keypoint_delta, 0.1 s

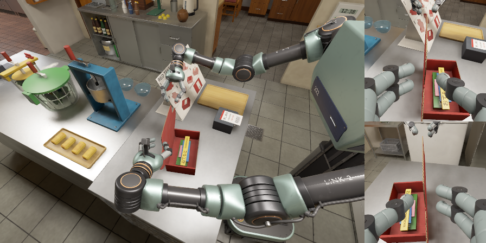R -53 525 582, -14 47 -87, -99 2 16, 27, tips 0 -23 146, 12 21 147, -12 21 147. L -92 526 338, 16 47 87, 99 -2 -16, 27, tips 0 23 145, 12 -21 146, -12 -22 147. Base. Camera 796, -1 76 65, 100 1 0

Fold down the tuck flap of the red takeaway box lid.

R499508486491501501509500497t500504500i500496500m500496500 L504508515492499502508498500t500496500i500505500m500505500 B500500500
